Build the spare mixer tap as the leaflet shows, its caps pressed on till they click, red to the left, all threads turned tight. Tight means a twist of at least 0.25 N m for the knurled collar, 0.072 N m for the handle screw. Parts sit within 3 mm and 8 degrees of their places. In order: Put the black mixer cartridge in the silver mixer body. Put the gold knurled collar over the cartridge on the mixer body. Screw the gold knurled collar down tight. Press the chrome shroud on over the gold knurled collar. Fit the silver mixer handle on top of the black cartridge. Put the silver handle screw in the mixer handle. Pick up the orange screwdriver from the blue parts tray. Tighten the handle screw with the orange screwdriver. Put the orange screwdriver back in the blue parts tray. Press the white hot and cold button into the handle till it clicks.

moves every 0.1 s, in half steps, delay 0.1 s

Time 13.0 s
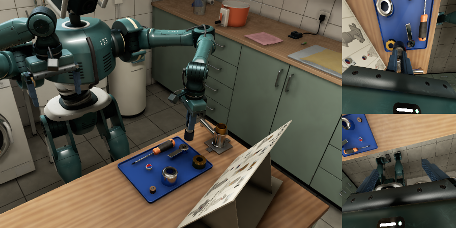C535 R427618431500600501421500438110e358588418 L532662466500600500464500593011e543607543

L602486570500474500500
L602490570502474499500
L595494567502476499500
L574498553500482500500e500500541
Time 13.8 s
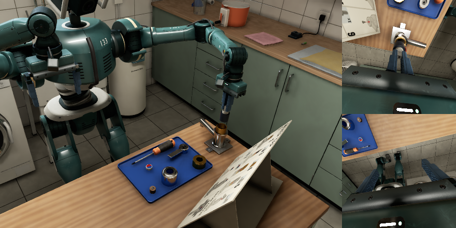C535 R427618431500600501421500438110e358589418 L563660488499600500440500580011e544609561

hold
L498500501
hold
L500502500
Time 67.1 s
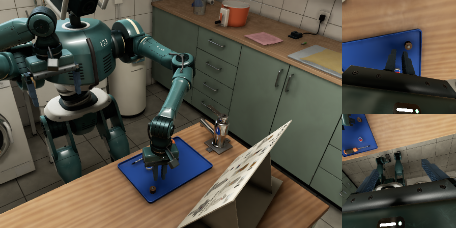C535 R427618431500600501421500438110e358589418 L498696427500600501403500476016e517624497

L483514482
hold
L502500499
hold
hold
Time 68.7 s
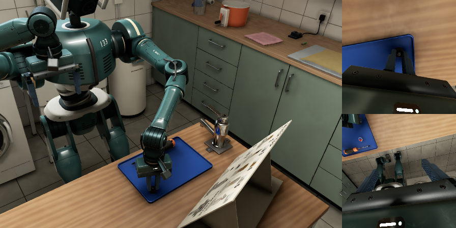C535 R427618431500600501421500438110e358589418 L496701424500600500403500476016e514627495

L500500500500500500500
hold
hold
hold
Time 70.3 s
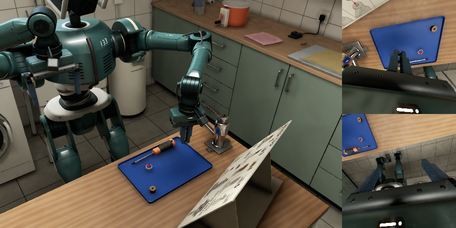C535 R427618431500600501421500438110e358588418 L526668454500600499403500475008e539608529

L580478580
L581478579
L584482580
L581486579
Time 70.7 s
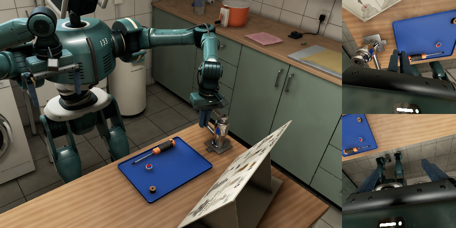C535 R427618431500600501421500438110e358589418 L544664471500600500403500475008e543608547

L580492577
L576496573e502502563
L561498558
L540500540
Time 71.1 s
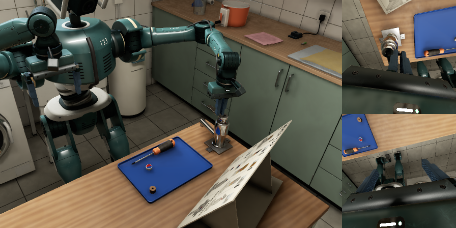C535 R427618431500600501421500438110e358589418 L559662486499600500403499475008e544609560

L520502521
hold
L502500499499500498500
hold
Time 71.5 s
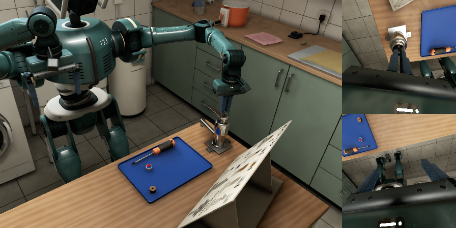C535 R427618431500600501421500438110e358589418 L562663489500600500403500475008e544609562

hold
L500512500
L503524501
L503528501
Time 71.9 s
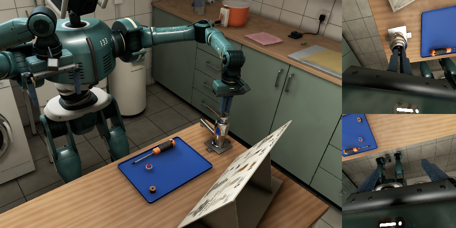C535 R427618431500600501421500438110e358589418 L562665489500600500403500475008e544610562

L500522500
L498512501
hold
L500502500
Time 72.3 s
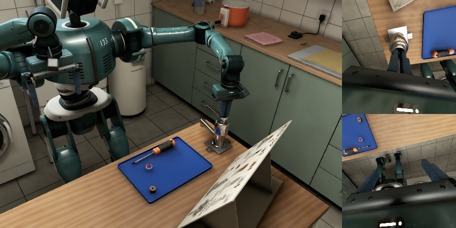C535 R427618431500600501421500438110e358589418 L562668489500600499403500475008e544611563

hold
hold
hold
L500500500500500500513
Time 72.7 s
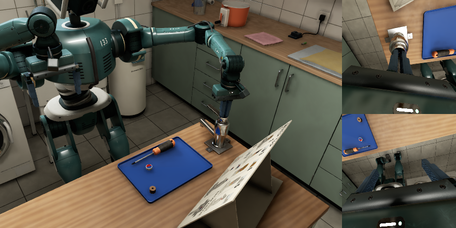C535 R427618431500600501421500438110e358589418 L562668489500600500403500475008e544611562

hold
hold
hold
L500496500
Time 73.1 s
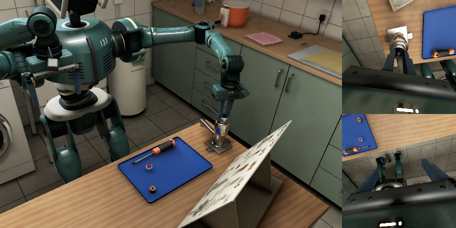C535 R427618431500600501421500438110e358589418 L562668489500600500403500475021e544611562

L500490500
L500482500
L500474500
L500478500
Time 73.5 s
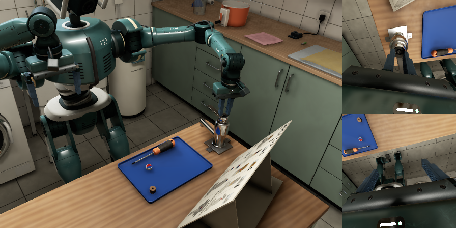C535 R427618431500600501421500438110e358589418 L562664489500600500403500475021e544610563

L500488500
hold
hold
hold
R519520510500512500493 L499474498
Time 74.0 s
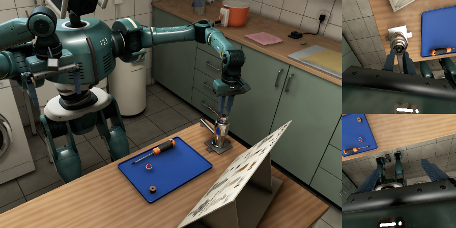C535 R427618431500600501421500438110e358589418 L562663489500600500403500475021e544610562

R539544522500526500481 L494444494500494500506
R558566532500540500500e546492493 L480422484501462502500
R571578539500550500482e562490493 L463414474501426502512
R580584543500554500500e579492494 L455410467501408502500
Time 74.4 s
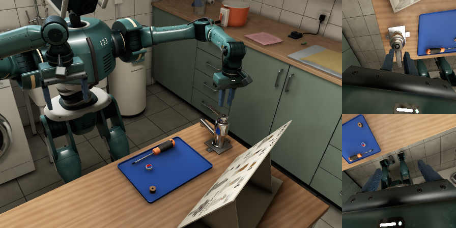C535 R437628436499600501410500457087e368587417 L559651486500600500410500457031e543604559

R581586545499554498483e587498496 L451412465502404504507
R584586546499554498500e591502501 L451410465502402504500e484444458
R584586546501554497484e596506505 L451410465501402502506
R584588546501554497500e601512511 L450410463501402502500
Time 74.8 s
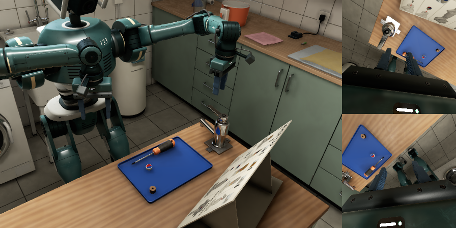C535 R454647446499600500400499496061e388587417 L549631479500600500459500409044e540593551

R581586545501554497484e603518517 L450412463501402502506
R581588545501556497500e602524524 L451410465502402504500e460434456
R580588543499556498486 L452416467502408504504e453432459
R580590543499554498500 L462430473501424502500e458444468
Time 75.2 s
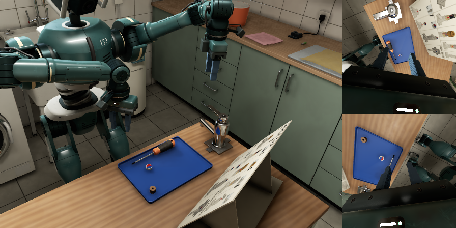C535 R471665455499600500407499536036e410592422 L539612471500600500529500404055e532580542

R577592542501554497500 L473450480500444500500e464454479
R575594541501554497500 L487474489500470500500e476472490
R570590537499552498500 L495492496500490500500
R554572528499542498500
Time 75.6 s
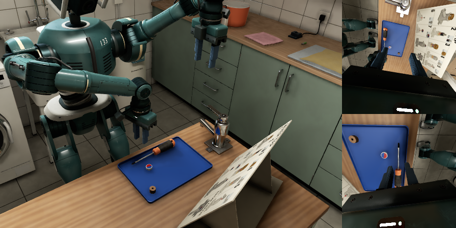C535 R486685464499600500427499569030e428602431 L534603468500600500560500420056e527573539

R537552518499530498500
R518526508
R506508503
hold
